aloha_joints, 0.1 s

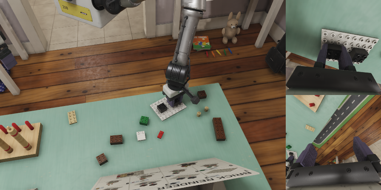R joints 104 -2 -83 66 -80 102 -111, 542 96 294, 0 0 -100, 0 -100 0, 94. L joints 6 120 -61 113 110 -33 56, 220 625 25, 1 0 -100, 89 -46 1, 30. Torso joints 184. Base. Camera 775 846 805, -51 -36 -78, -52 85 -5
[0.107, 2.091, -1.064, 1.969, 1.920, -0.570, 0.971, 0.32, 1.816, -0.031, -1.448, 1.146, -1.391, 1.773, -1.932, 1.00, 0.184, 0.000, 0.000, 0.000]

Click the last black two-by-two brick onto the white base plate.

[0.111, 2.098, -1.065, 1.972, 1.920, -0.570, 0.971, 0.01, 1.818, -0.032, -1.447, 1.143, -1.390, 1.775, -1.933, 1.00, 0.183, 0.000, 0.000, 0.000]
